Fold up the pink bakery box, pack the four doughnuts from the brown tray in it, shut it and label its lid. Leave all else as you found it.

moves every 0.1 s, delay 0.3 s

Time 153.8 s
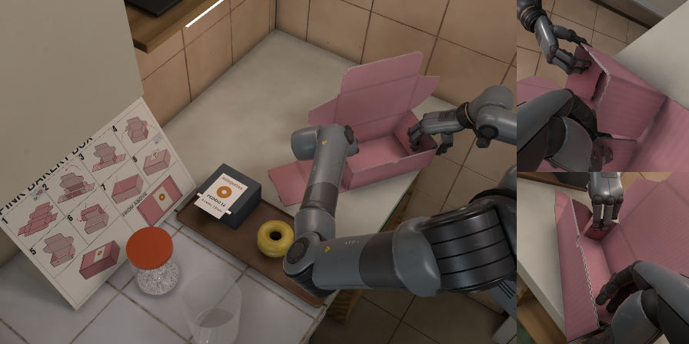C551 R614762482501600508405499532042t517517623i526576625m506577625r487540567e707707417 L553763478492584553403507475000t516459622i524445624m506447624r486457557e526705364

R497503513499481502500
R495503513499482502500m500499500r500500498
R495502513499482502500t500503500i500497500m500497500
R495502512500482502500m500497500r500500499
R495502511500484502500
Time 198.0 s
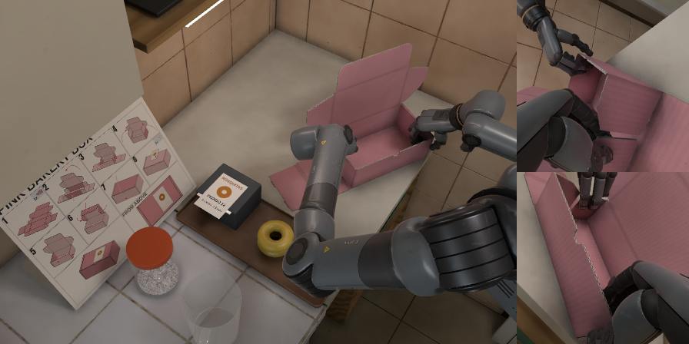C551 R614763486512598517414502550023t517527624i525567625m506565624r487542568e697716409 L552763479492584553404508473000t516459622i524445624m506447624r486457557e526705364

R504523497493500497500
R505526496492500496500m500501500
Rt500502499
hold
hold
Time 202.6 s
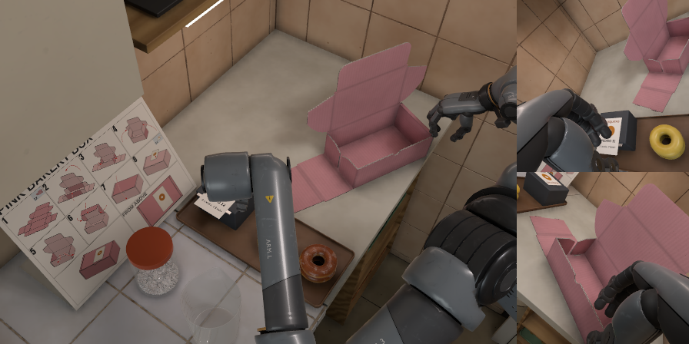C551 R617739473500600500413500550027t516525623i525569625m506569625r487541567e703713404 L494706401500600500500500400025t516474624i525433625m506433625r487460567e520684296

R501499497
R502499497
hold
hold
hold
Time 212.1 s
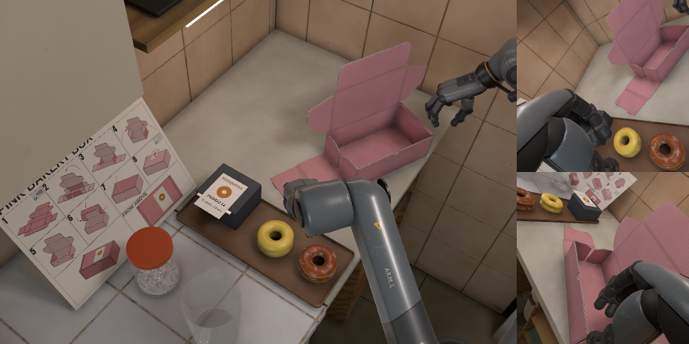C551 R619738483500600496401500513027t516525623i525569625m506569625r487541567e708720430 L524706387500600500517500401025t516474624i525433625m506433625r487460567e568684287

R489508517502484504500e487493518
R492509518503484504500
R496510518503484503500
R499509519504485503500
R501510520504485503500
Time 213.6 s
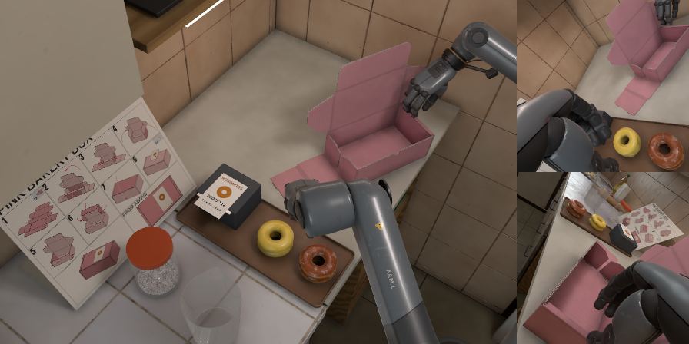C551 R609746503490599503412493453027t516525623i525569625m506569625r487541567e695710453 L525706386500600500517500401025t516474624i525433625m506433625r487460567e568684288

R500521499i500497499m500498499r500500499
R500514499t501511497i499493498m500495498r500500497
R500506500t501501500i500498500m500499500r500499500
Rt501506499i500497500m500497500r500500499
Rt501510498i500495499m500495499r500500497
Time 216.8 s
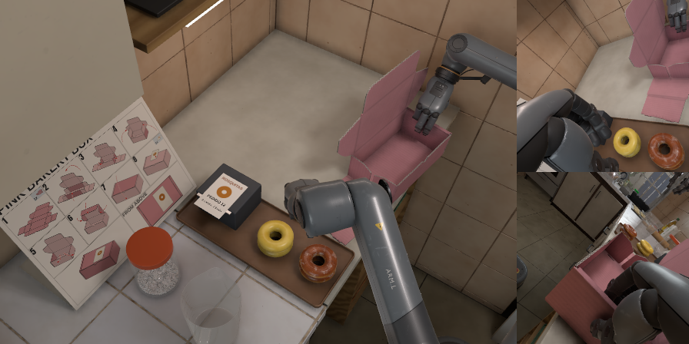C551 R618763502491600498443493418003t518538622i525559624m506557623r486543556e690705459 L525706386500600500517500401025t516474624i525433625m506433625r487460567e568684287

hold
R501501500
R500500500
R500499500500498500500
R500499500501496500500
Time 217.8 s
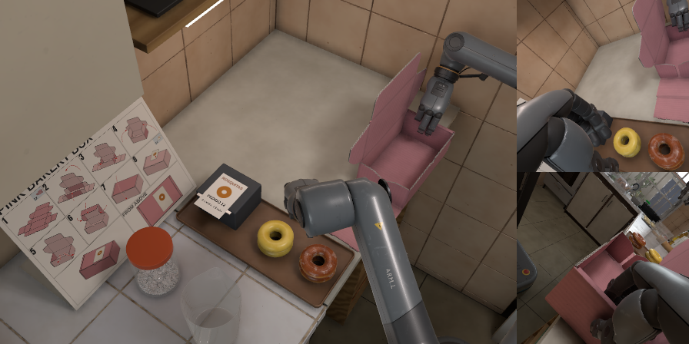C551 R619763502491600498451494413003t519538622i525559624m506557623r486543556e689704461 L525706387500600500517500401025t516474624i525433625m506433625r487460567e568684288

Rt500523489
R500500500
hold
R500501500 L502501502501499499500i500499500m500499500
R501506501 L510508516503494496500
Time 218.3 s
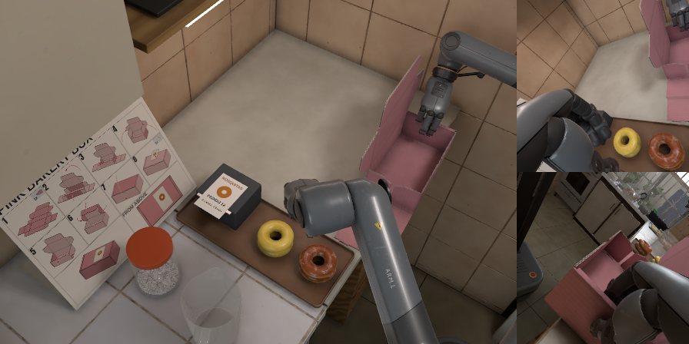C551 R619763502491600497457493410003t518538622i525559624m506557623r486543556e687702462 L525706387500600500517500401025t516474624i525433625m506433625r487460567e568684288

R501511503 L519516530506489492500t500501500
R502512503 L523520535508487490500i500499500m500499500
Rt503523489i499485494m500490495 L523521535508487490500t500502500i500498500m500498500
L522522533508487490500
L521522530509487490500t501502500i500498500m500498500
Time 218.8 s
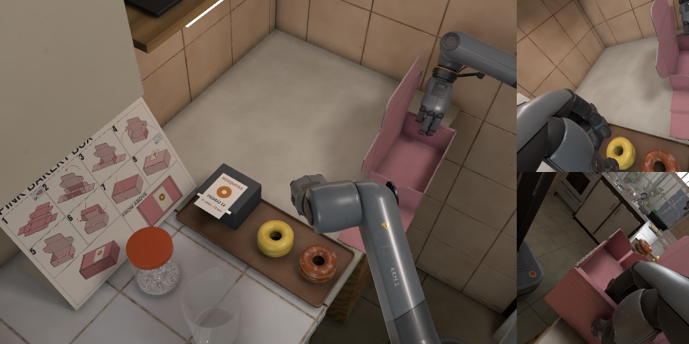C551 R619763502491600497457493410003t518539621i525559624m506558623r486543556e686702462 L531710394507600507528504404026t516474624i525432625m506432625r487460567e568686289

L521522525509486490500
L521522521509486491500t500502500i500498500m500499500
L521523518509487491500i500499500m500499500
L521524516509487490500t500502500i500498500m500498500
L521524513509487490500i500499500
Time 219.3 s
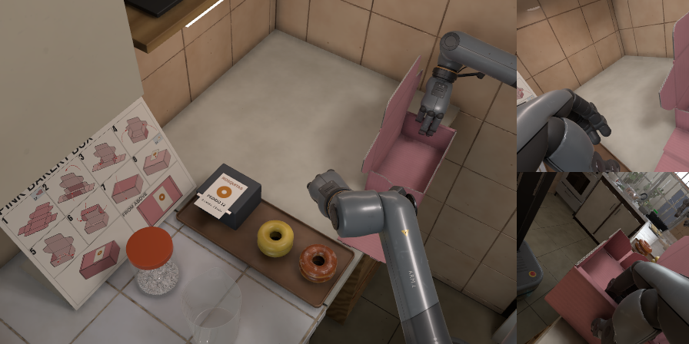C551 R619763502491600497458493410003t518539621i525560624m506558623r486543556e686702462 L543722409522594526552511415031t517477624i526429625m506429625r487460567e575699294

L521525509509487491500t500502500i500498500m500498500
L522526506510488491500i500499500
L524526504510488490500t500502500i500498500m500498500
L524527501510487490500t500502500
L525527498510487490500t500503500i500498500m500498500
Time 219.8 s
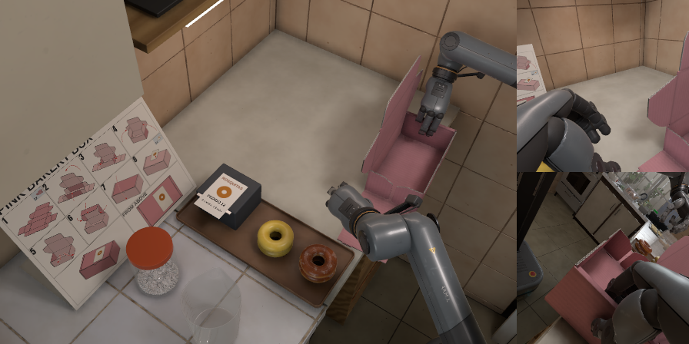C551 R619763502491600497458493410003t518539621i525560624m506558623r486543556e686702462 L555734415529583548573514433035t517479624i526427625m506427625r487460567e596711297

L526528495510488491500t500502500
L528529493510488491500t500502500i500498500m500498500
L530530490511488490500i500499500
L532530487511489490500t500502500i500498500m500498500
L533531485511489490500
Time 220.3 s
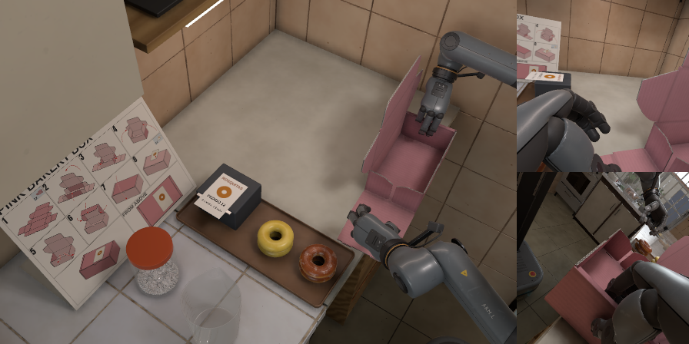C551 R619763502491600497458493410003t518539621i525560624m506558623r486543556e686702462 L569748413529566570588511453040t517482624i526425625m506424625r487460567e626712298

L534533484511489490500
L528541486510488493500
L520549489510486496500
L515553492510485497500
L512551493508486498500
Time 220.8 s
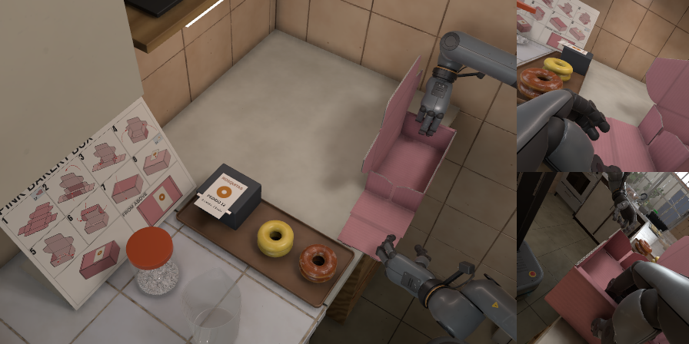C551 R619763502491600497458493410003t518539621i525560624m506558623r486543556e686702462 L587764405522544587597502474044t517484624i526423625m506422625r487460567e643703294

L507533497505492499500
L502512501501497500500
hold
hold
hold
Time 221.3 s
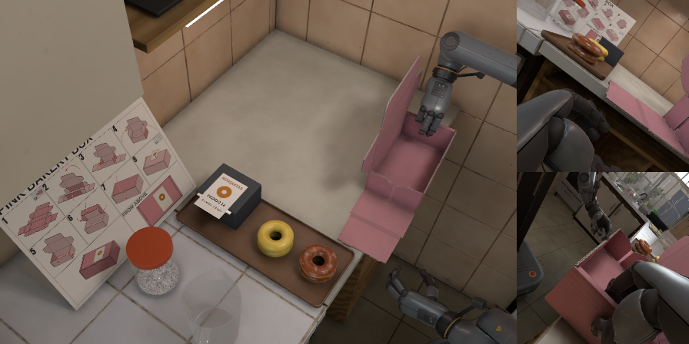C551 R619763502491600497458493410003t518539621i525560624m506558623r486543556e686702462 L593785401505530595600500495045t517484624i526423625m506422625r487460567e639709300

hold
hold
L499501504
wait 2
L499501502
hold
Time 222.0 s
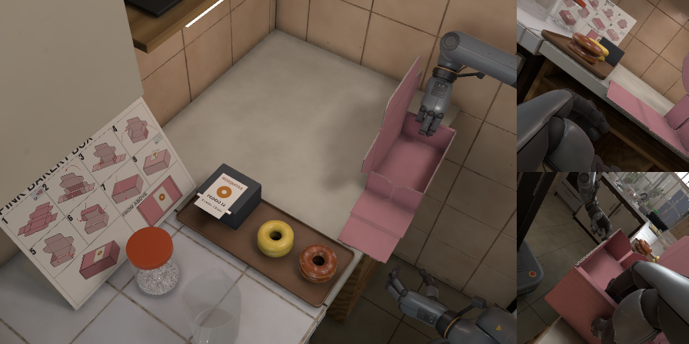C551 R619763502491600497458493410003t518539621i525560624m506558623r486543556e686702462 L592785402504531595600500495045t517484624i526423625m506422625r487460567e639709301

L494501504
L483501510500499500500
L477494514500498500500
L484479510499499500500
L492467506497502500500
L493464508497504501500
L488465513497506502500
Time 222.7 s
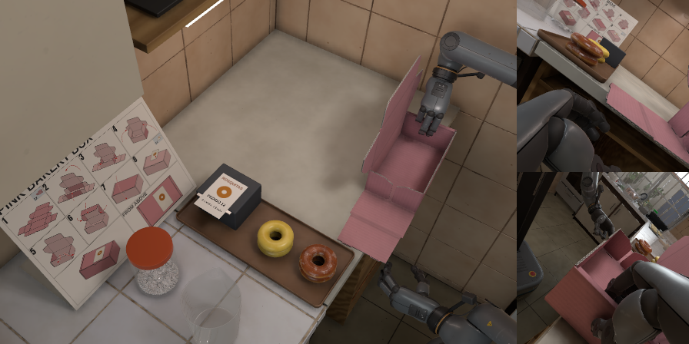C551 R619763502491600497458493410003t518539621i525560624m506558623r486543556e686702462 L587785404503530595600500497045t517484623i526423625m506422625r487460567e638711303

R501511501 L485467517497508502500
L486468519496509503500t500502500i500498500m500499500
L494468520496511504500
L502468521496512505500t500504500i500496500m500497500
L509470522496513506500i500496500
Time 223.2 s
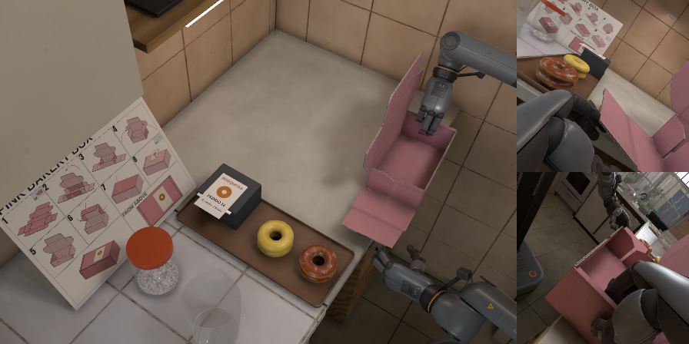C551 R620763503491600497457493410003t518539621i525560624m506558622r486543556e686702462 L582767409510536593599502488045t517484624i526423625m506422625r487460567e645706301

L513473525497513507500t500504500i500495500m500496500
L516479528498512509500t500503500i500495500m500497500
L518485532498512511500t500503500i500495500m500496500
L519490534498513511500t500504500i501494500m500496500
L517495533498512512500m500496500
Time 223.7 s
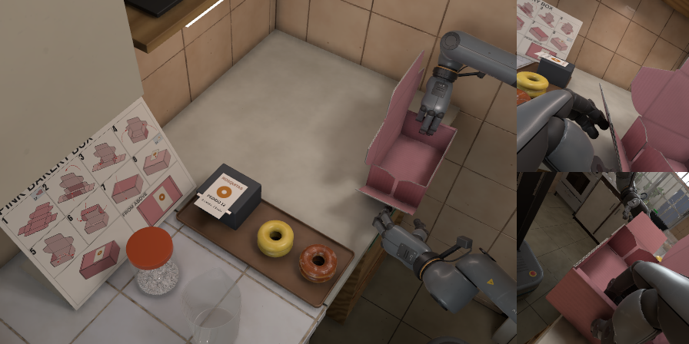C551 R620763503491600497457493410003t518539621i525559624m506557622r486543556e686702462 L584750419526544586594510467053t516488624i527418625m506419625r487460567e644707301

L512500526498511513500t500505500i501494500m500496500
L508502518498510514500m500496500
L504503512498510515500t500505500i501494500m500495500
L501504509498509516500t501504500
L500505508498509516500t501505500i500495499m500496500
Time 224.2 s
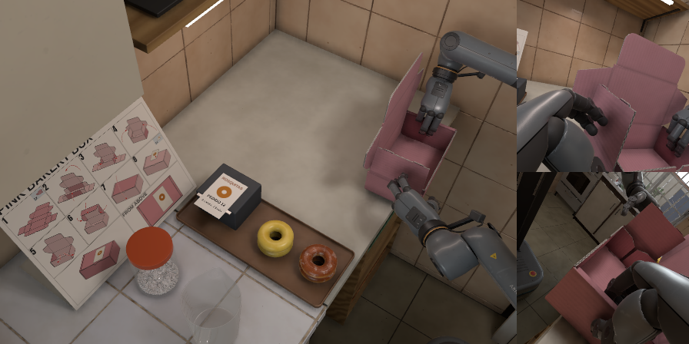C551 R620763503491600497458493410003t518539621i525559624m506557622r486543556e686702462 L594746434533554578580528447064t516493624i527410625m506413625r487460567e637713307

L500506509498509516500t500505500i500496499m500496500
L499506509498509516500t500504500i500496500
L498506509498509516500t500504500i500496500m500496500
L498507510498509516500
L498507509498507513500i500499500
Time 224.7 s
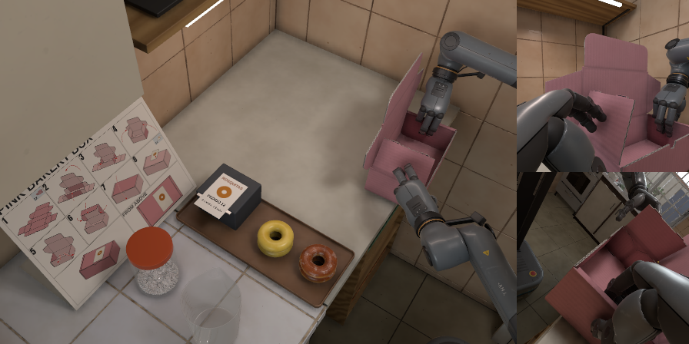C551 R620763502491600497457494410003t518539621i525559624m506557622r486543556e686702462 L595748438527566570559547434078t517500624i528403624m506407625r487460567e625717307

L499505506499504507500
Li500501500
Li500502500
Li500503500
L499502504498502501500t500499500
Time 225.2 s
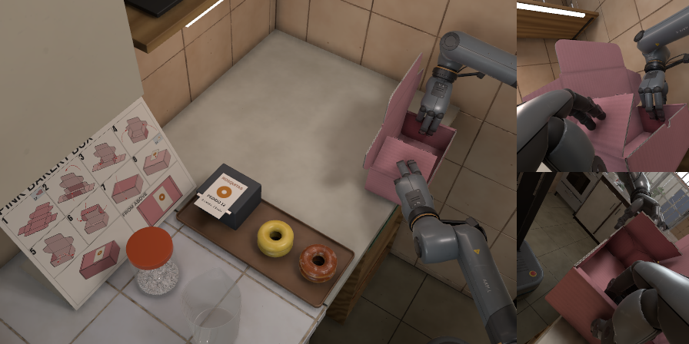C551 R619763502491600497457494410003t518539621i525559624m506557622r486543556e686702462 L594751441519573566537557426086t517504624i529400624m506403625r487460567e614718307

L498503507497506506500t500494501i500504501m500502500r500500499
L497505510496510511500t500488502i500506502m500505500r500500497
L495507511496511513500t500482501i499510502m500509500
L495507511496511512500t501481500i499510501m500510499r500500497
L496506510495511512500t501476497i499514500m500512498r500500497
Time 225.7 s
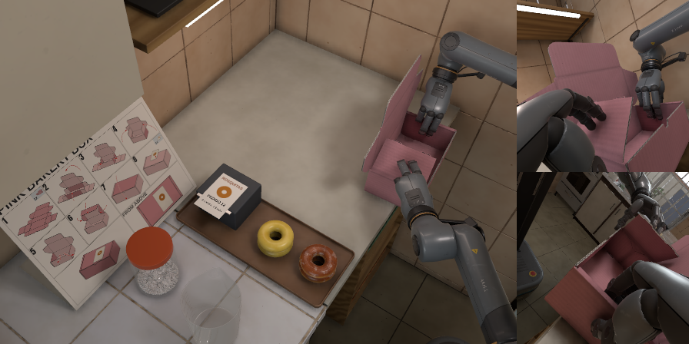C551 R619763502491600497458493410003t518539621i525559624m506557622r486543556e686702462 L594751442519574564531557424083t517502624i528402624m506403625r487460566e610719308

L496506510495511512500t501485497i499512499m500510499r500500497
L496506510496511512500t499517499i500498499m500495501r500500504
L496506511496511512500i500497498m500495501
L496506511496511512500t500521499i501495499m500494501
L496506509495510510500t500503499i500502499m500501500
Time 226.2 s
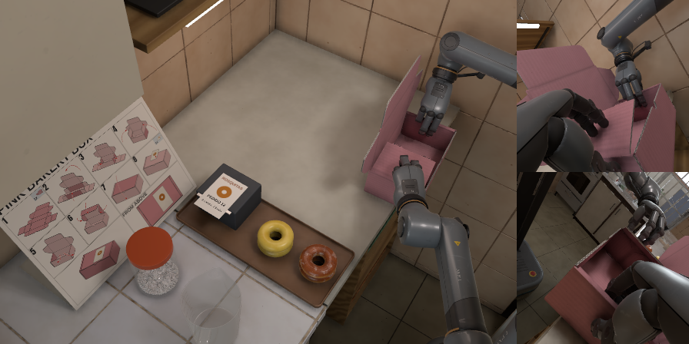C551 R619763502491600497458494410003t518539621i525559624m506557622r486543556e686702462 L592753446513582555502556417043t517477624i527416626m506418623r487460562e590717312

L497507507495508507500t500496500i500503500
L497507505494507505500i499505500m500504500
L498507505494506504500t500494500m500505500
L498508505494506504500t500495500i500501500m500500501e475485516
L498508504493506504500t500495500m500498500e475483517
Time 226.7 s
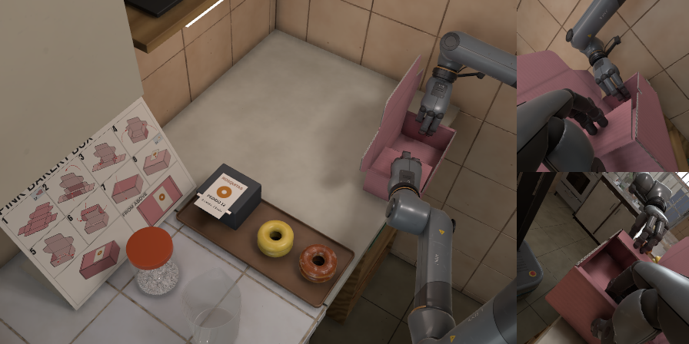C551 R619763502491600497457493410003t518539621i525560624m506558622r486543556e686702462 L590756449505588548476548415064t517495623i527414624m506413624r487460566e572711320

L497506504494505503500t500499500i500501500m500501500e481486514
L498504503t500495500i500504500m500505499r500500499e491493507
Lr500500498e497498502
L499502502t500495500i500505501m500505500
Lt500496500i500505501m500505500r500500498
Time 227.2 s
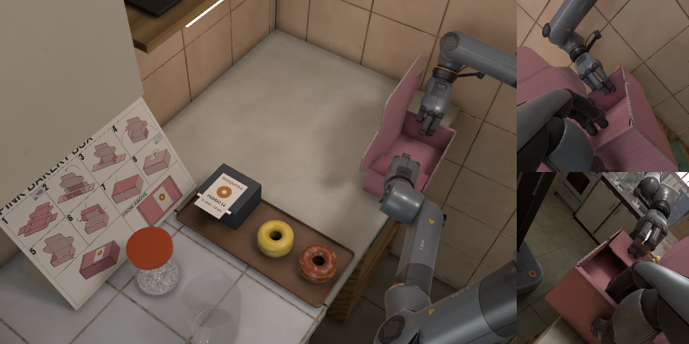C551 R619763502491600497457493410003t518539621i525560624m506558622r486543556e686701462 L589759450503592539464537414056t517488623i527416624m506414625r487460566e560704328

L498503502498502501500t500496500i500505500m500505500
L497504502496504502500t500496500i500505500m500505500
L496506502495506503500i500506499m500505499r500500499
L496506502494507504500t500497499m500505499
L495506502494507504500t500497499i500506499m500505499
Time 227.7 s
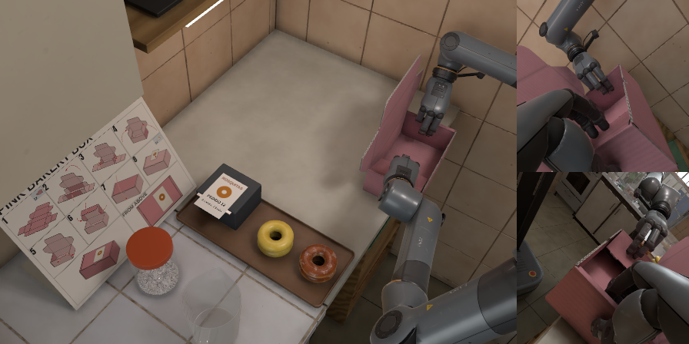C551 R619763502491600497457493410003t518539621i525560624m506558622r486543556e686702462 L589759450503593537462535414045t517482623i527420625m506419625r487460564e559703329

L495506502494506504500
L495505501493505504500t500498500
L496503501493504502500i500505500m500503500
L496502501493502501500
L496501501493501501500t500498500i500505500m500503500
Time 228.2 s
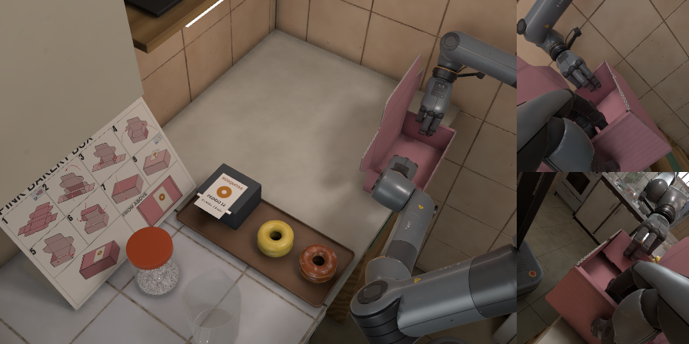C551 R619763502491600497457493410003t518539621i525560624m506558622r486543556e686702462 L588762450501596528450525417036t517477623i526424624m506424624r487460563e550694337

L496501501493500501500t500498500i500505500m500503500
L497500501493500501500t500497500m500503500
L497500501493500502500t500496499i500506499m500504499r500499499
L498500502494500502500t500495499i499507499m500505499
L498501503495500502500t500495499i499507499m500506499r500499499
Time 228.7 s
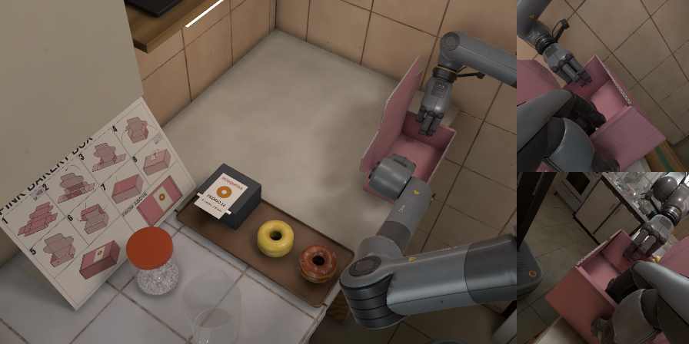C551 R619763502491600497457493410003t518539621i525560624m506558622r486543556e686702462 L587762449498599517447513416032t517475623i526426625m506426624r487460563e546688344

L498501503495500502500t500495499i499507499r500500499
L498501502495500502500t500495499i499507499m500506499r500500499
L498501502495500502500t501494499i499508499m500506499r500500499
L498501501496500502500t501495499m500507498r500500498
L498501500500500500500t501494499i499508498m500507498
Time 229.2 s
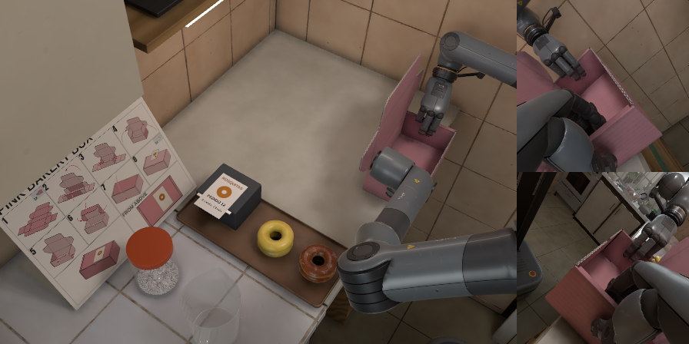C551 R619763502491600497457493410003t518539621i525560624m506558622r486543556e686702462 L586762449495600507446503416022t517469622i526430624m506430624r487459562e545685348

L497501500504500497500t500493498i499510498m500508498r500500499
L497501499508500494500t501492498m500508498
L497501499511500493500t501491497i499511497m500509497
L497501499512499492500t501490497i499512497m500510497
L497501499512499492500t501489496i499513496m500511496
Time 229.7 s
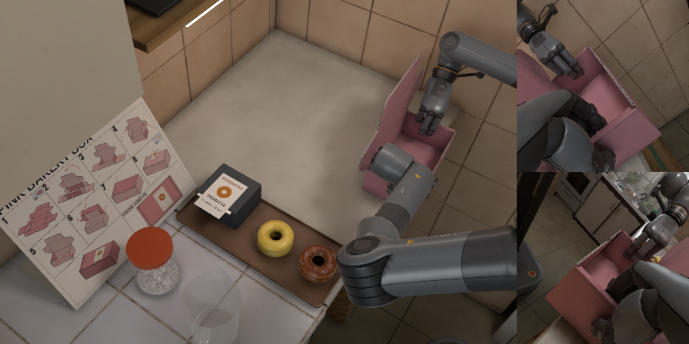C551 R619763502490599497457493410003t518539621i525560624m506558622r486543556e686702462 L586762449494600504446500416016t518464621i525432625m506432624r487459560e545685349

L497501500512500492500t501489496m500512496
L497500500511500493500t502488496i499513496r500499499
L498500500511500493500t502487496m500513495
L498501500511500493500i499514496
L498500501511500493500t502486495m500514494r500500499
